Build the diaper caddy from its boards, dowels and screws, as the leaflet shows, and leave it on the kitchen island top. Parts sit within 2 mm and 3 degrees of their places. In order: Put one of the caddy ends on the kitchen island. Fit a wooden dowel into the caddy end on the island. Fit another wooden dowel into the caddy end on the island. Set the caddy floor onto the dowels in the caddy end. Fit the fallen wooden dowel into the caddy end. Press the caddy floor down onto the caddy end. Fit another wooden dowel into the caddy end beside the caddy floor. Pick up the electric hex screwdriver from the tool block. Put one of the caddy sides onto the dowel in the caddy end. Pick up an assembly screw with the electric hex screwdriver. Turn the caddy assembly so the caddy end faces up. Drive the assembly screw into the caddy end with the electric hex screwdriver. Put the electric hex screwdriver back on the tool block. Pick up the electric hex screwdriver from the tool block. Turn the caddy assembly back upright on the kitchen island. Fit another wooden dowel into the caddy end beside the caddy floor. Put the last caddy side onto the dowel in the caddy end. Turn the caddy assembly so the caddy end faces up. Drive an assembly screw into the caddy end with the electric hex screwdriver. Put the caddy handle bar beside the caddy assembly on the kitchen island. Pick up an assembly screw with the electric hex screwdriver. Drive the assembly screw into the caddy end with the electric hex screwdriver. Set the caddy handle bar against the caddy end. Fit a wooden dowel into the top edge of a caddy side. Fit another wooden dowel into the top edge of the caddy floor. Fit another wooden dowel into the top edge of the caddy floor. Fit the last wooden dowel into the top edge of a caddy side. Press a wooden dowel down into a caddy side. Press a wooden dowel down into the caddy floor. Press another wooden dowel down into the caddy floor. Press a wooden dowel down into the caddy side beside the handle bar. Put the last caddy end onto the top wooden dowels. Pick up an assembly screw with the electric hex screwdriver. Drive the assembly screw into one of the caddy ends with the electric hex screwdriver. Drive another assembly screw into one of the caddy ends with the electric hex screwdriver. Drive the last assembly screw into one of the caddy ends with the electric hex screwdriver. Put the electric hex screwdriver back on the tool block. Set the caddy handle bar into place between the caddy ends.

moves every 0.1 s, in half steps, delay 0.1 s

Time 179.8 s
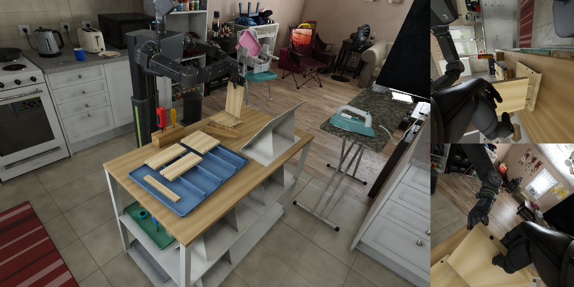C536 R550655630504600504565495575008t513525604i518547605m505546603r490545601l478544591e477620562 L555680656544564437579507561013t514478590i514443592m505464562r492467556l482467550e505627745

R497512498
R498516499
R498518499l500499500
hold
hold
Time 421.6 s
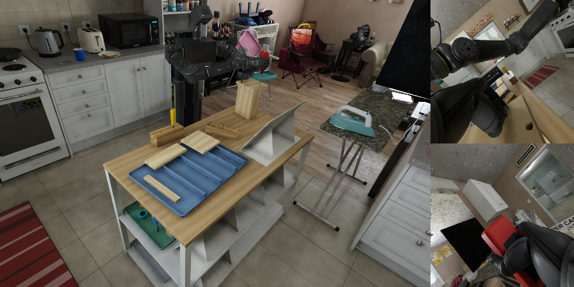C536 R595612644577502564563480425004t519526601i516548597m504538594r489541597l475553592e476641634 L561655656471594481563534570000t518463568i514457605m505464562r492466556l481467551e595652745

R504516491
R504516491
R504516491
hold
R504516491
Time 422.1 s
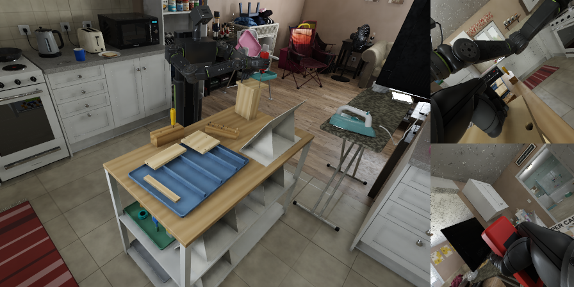C536 R595613644576502564564480425004t519526601i516548597m504538594r489541597l475553592e476641634 L561655656471594481563534570000t518463568i514457605m505464562r492466556l481467551e595652745

R504516491501506503500
hold
R505516493
R505516493502506504500
Li499497500
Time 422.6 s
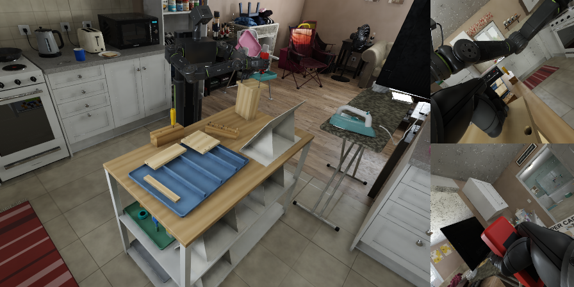C536 R595613644576504564564480426005t519525601i516548598m504538594r489541597l475553592e476640633 L561655656471594481563534570000t518463568i514459605m505464562r492466556l481467551e595652745

Li499496501
R506516495 L497522498i499495501
R507516493
Li499494501
R508516496
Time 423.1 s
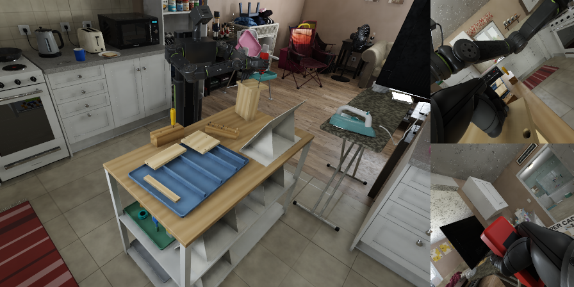C536 R594614644576505565564480426005t519525602i516548598m504538594r489541597l476554592e475639633 L561655656471594481563534570000t518463568i514460604m505464562r492466556l481467551e595652745

hold
Li499493501
hold
R509514497 Li498492502
hold
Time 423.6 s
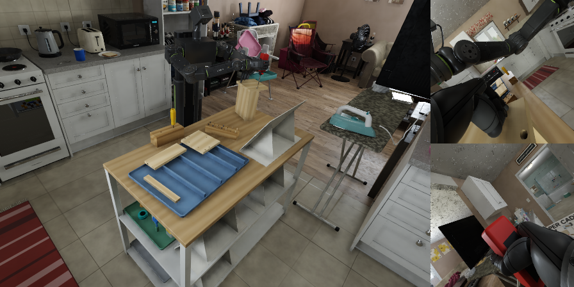C536 R595615644577505564563481425004t520526601i515549598m504538594r489541597l475553592e476642634 L561655656471594481563534570000t518463568i514456606m505464562r492466556l481467551e595652746

R503510492
R503512492 Li499497500
R502514494 Li499498500
hold
R502514494
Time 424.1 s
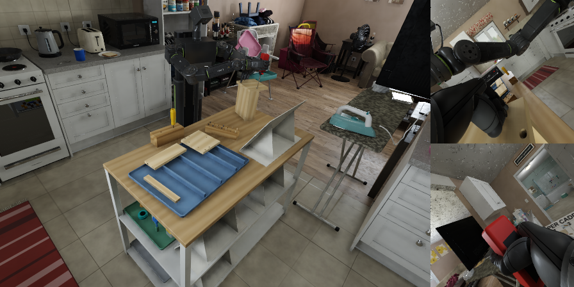C536 R595615644578505563562482424003t521527601i515549598m504538594r489540597l476552592e477643634 L561655656471594481563534570000t518463568i514456606m505464562r492466556l481467551e595652746

Li499498500
hold
Li499499500
hold
Li500499500
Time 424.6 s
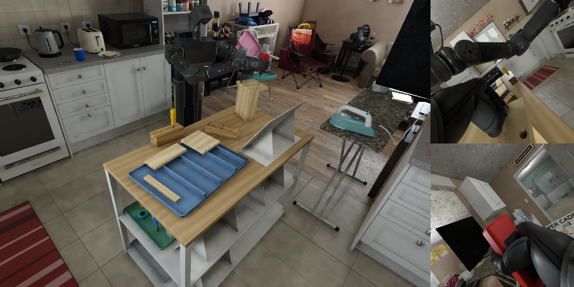C536 R595615644578504563562482424003t522528601i515549598m504538594r489540597l476552592e477644635 L561655656471594481563534569000t518463568i514456606m505464562r492466556l481467551e595652746

R502518494
Li500500499
hold
R501516491
R501516491
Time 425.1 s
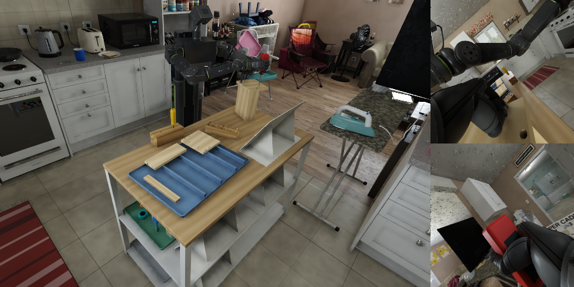C536 R595615644578503563562480424002t522528601i515548597m504538594r489541597l476552592e477644635 L561655656471594481563534570000t518463568i514456606m505464562r492466556l481467551e595652746

Li500501499
hold
hold
hold
hold
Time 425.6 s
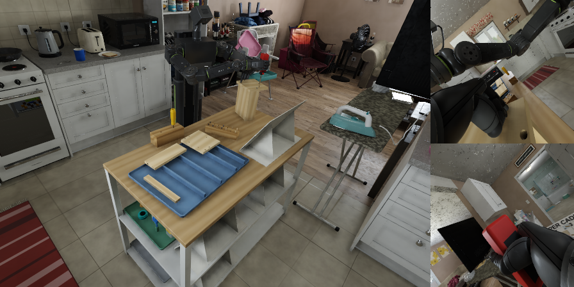C536 R595615644578504563562480424003t522528601i515548597m504538594r489541597l476552592e477644635 L561655656470594481563534569000t518463568i514457605m505464562r492466556l481467551e595652745

hold
hold
R502512494 Li500501499
R502508494
R502506494
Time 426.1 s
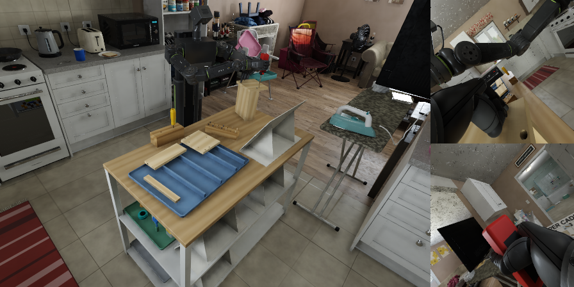C536 R595615644578504563562480424003t521528601i515548597m504538594r489541597l476552592e477644635 L561655656470594481563534569000t518463568i514457605m505464562r492466556l481467551e595652745

R502504494
hold
Li500501499
R499506497
R499510497
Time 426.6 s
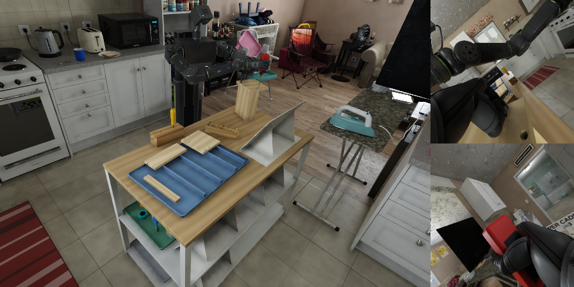C536 R595615644578503563562481424003t521528601i515549597m504538594r489541597l476552592e477644635 L561655656470594481563534569000t518463568i514457605m505464562r492466556l481467551e595652745

R499512497
R501516496
hold
hold
hold
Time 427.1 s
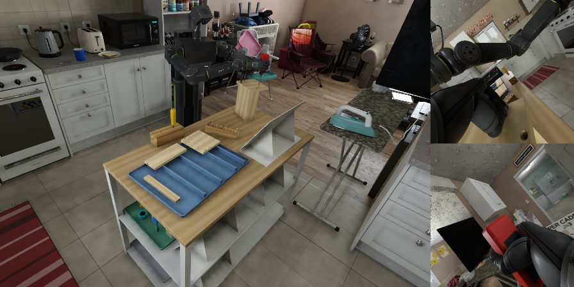C536 R595615644578504563562481424003t521528601i515548597m504538594r489541597l476552592e477644635 L561655656471594481563534570000t518463568i514457605m505464562r492466556l481467551e595652745

hold
R502516494
R502518494
hold
hold
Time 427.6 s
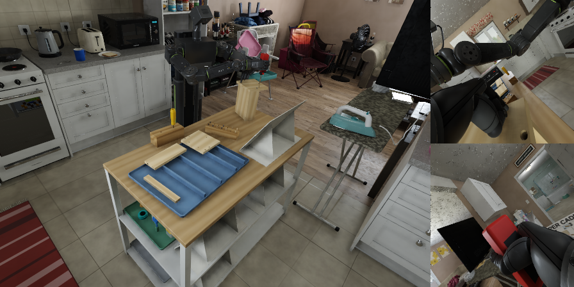C536 R595615644578504563562480424003t521528601i515548597m504538594r489541597l476552592e477644635 L561655656471594481563534570000t518463568i514457605m505464562r492466556l481467551e595652745

R502518494
hold
R502516494
hold
hold
